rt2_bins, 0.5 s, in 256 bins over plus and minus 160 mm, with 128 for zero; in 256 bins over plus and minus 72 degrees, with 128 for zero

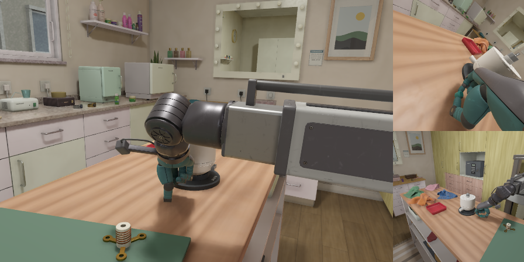R 639 -54 6, -3 -3 -100, 42 -91 2, 0, tips 18 35 104, 18 60 105, 7 32 73, -8 29 66, -17 31 58. Base. Camera 368 434 284, 39 -90 -22, -92 -40 3

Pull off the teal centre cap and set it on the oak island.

0 128 128 120 125 127 128 254 128 127 129 127 131 130 128 128 128 129 128 129 128 128 128 128 128 128
